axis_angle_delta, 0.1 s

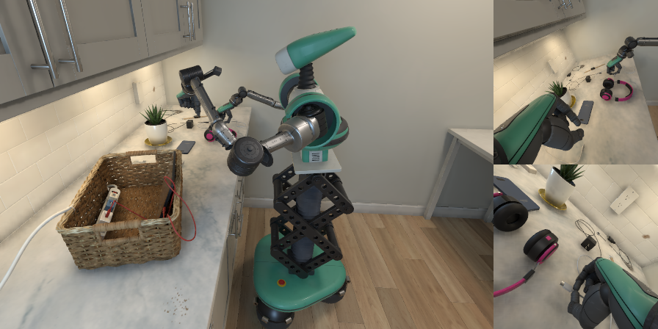R 447 -408 938, 6 0 -100, 100 7 6, 0, tips 18 36 106, 19 51 107, 6 44 67, -10 41 60, -21 41 54. L 474 85 1165, -11 -27 -96, -58 80 -16, 0, tips 15 -37 124, 16 -57 125, 6 -44 74, -10 -40 66, -21 -39 60. Base. Camera 211 1142 1494, 5 -88 -47, -100 -6 1

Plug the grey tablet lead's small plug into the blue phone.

right position: 0.0 0.0 0.9; rotation: -0.19 0.96 0.19 0.1; gripper: 0.0; thumb: 0.0 0.3 -0.1; index: 0.0 -0.3 -0.2; middle: 0.0 0.0 0.0; ring: 0.0 0.0 0.0; little: 0.0 0.0 0.0
left position: 0.0 0.0 0.0; gripper: 0.0; thumb: 0.0 0.0 0.0; index: 0.0 0.0 0.0; middle: 0.0 0.0 -0.1; ring: 0.0 0.0 -0.1; little: 0.0 0.0 0.0
base: 0.0 0.0 0.0
